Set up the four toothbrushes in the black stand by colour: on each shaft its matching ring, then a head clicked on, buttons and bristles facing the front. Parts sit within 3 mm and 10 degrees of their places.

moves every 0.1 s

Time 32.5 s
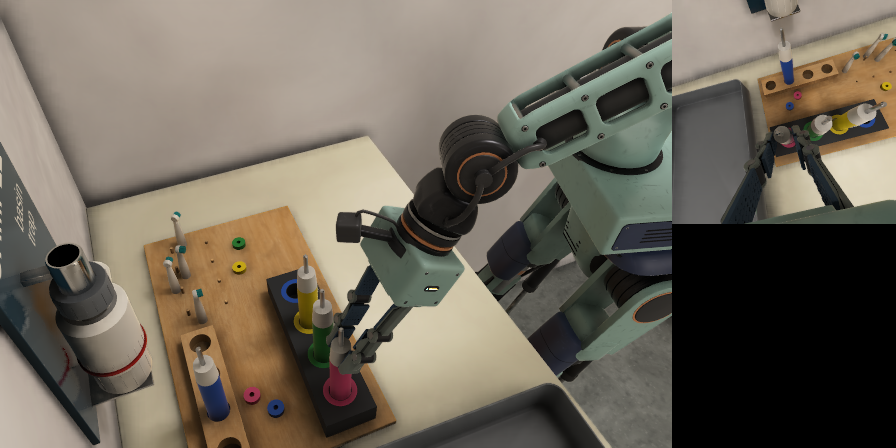C546 R505644338458589483463500593033e610538362

hold
hold
hold
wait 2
R496495498500495500500
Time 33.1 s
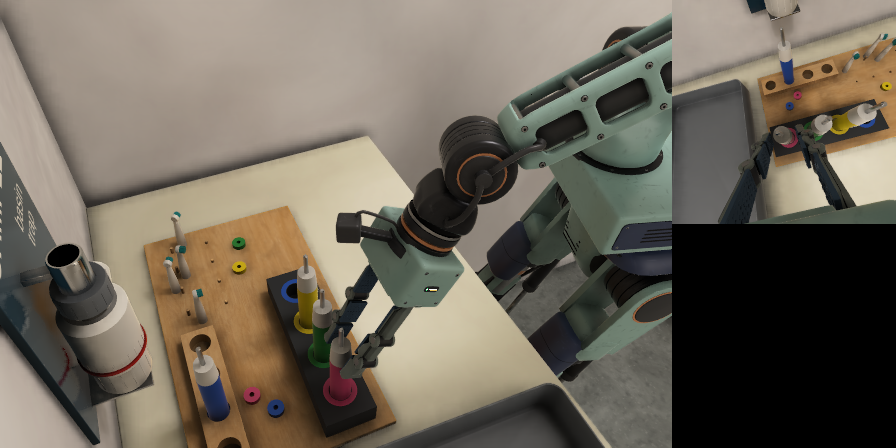C546 R505644338458589483462500593040e610538362

R492490496500489500500
R488486494500484500500
R485484491500481500500
R482484490500480500500
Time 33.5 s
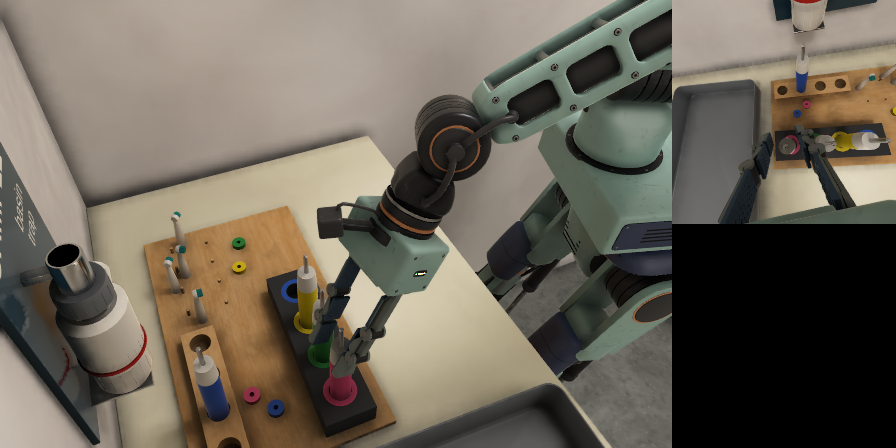C546 R501638335463589475443500582040e602534368

R479485491500481500500
R477486493500481500500
R475487495499480500500
R472489498499480500500
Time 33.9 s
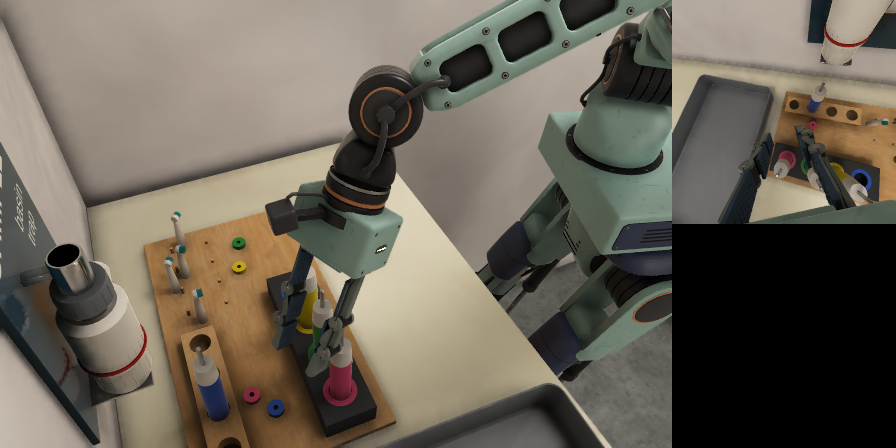C546 R491632332472589465422500562041e589534372

R471490500500481500500
R471492501500481500500
R472493501499481500500
R471494503499481500500
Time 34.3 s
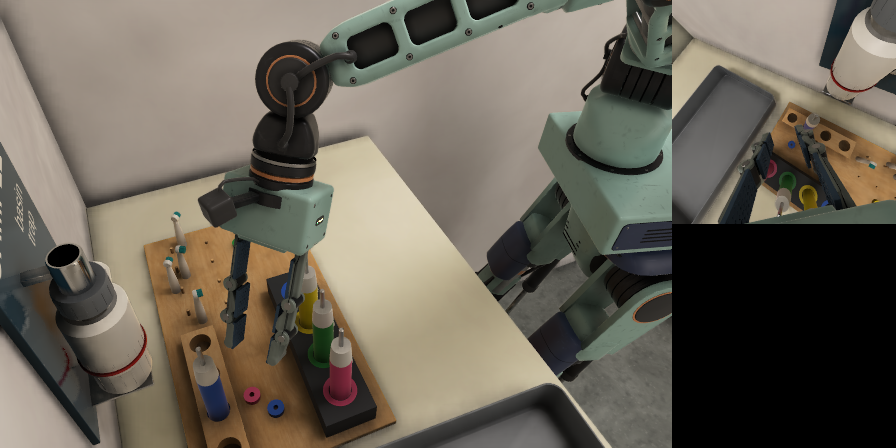C546 R478628332484590459407500537041e573541375

R472495503500480500500
R474496503500480500500
R477497503499481500500
R480499502499484501500
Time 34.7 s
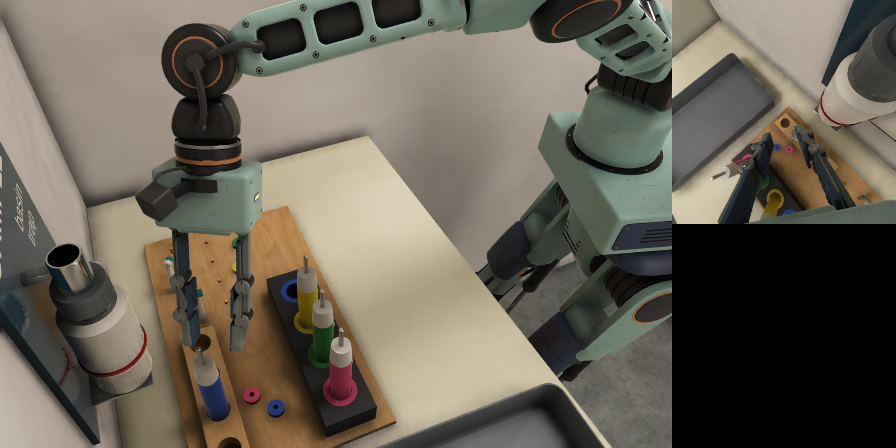C546 R468626333495590457401500511041e555553381

R484501501499487501500
R492504500499493500500
R497506500
hold
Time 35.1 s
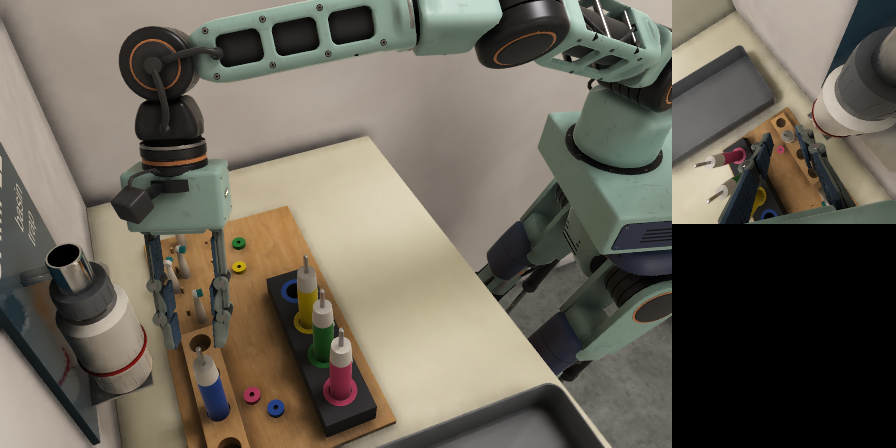C546 R463628334502590456400500495041e546561385

R501501500
R500500500
hold
R500502500
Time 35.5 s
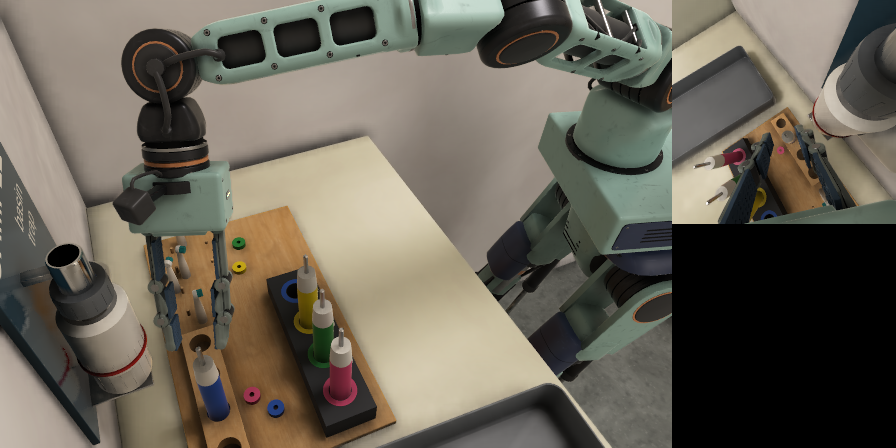C546 R463628334502590456400500496041e547561385

R499510500
R498520500501499501500
R498530500
R500533500500500500500
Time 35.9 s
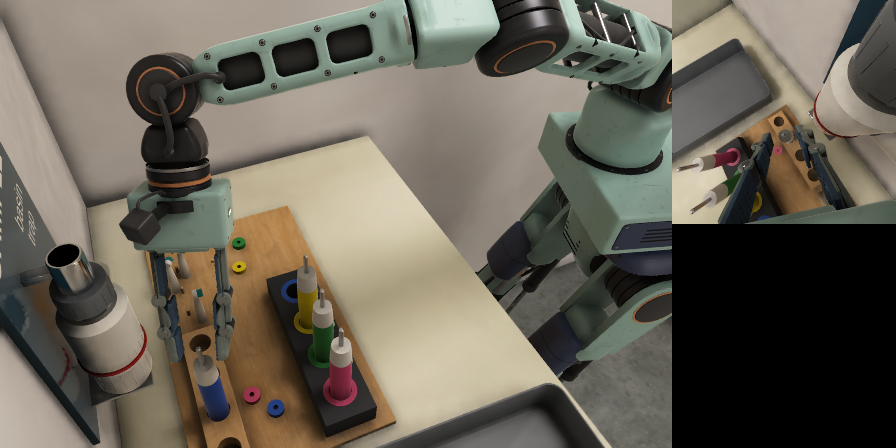C546 R462636334502590456400499495041e546563383

R500528500
R499519500
R500509500
hold
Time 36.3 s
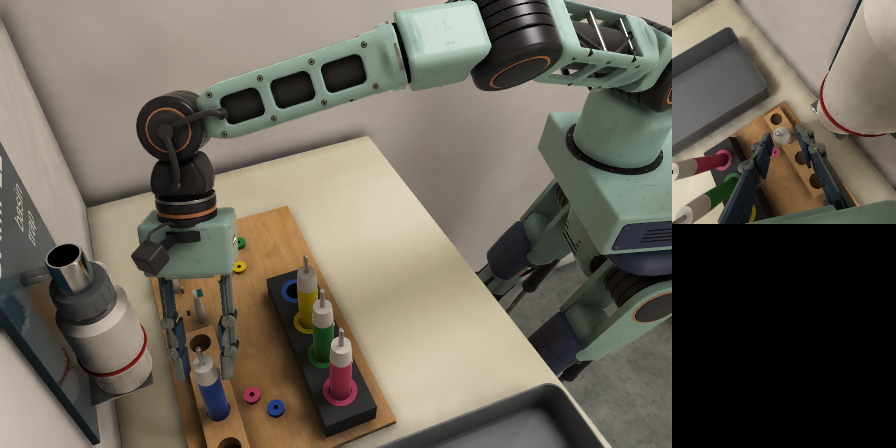C546 R462645334502590456400500495041e545566382

R500500500
R500500500500500500476
R500501500
hold
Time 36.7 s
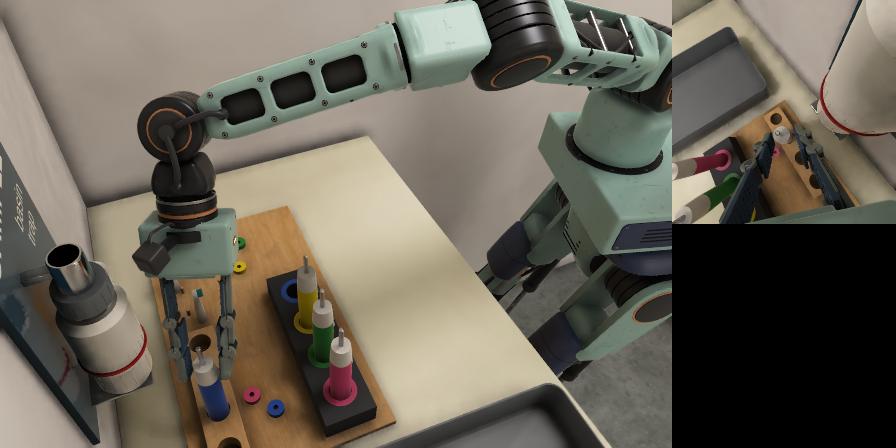C546 R462645334502590456400499495031e545566382

hold
hold
hold
hold
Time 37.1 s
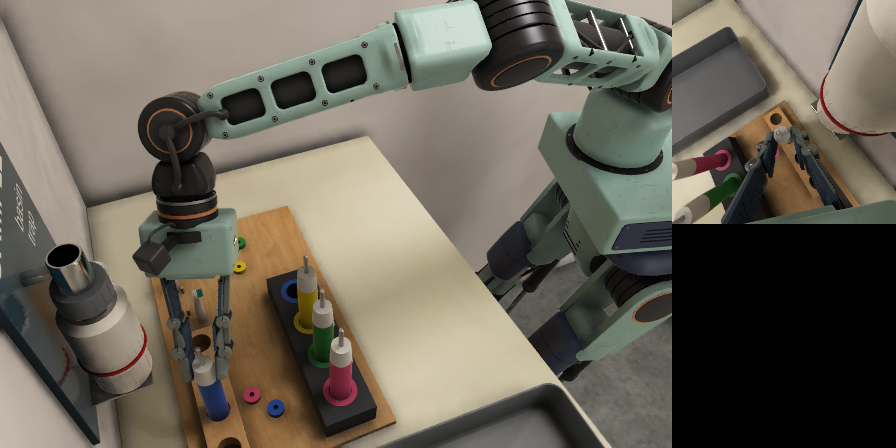C546 R462645334502590456400499495026e545566382

hold
R500492500500502500500
R500484500500505500500
R501479500500509500500
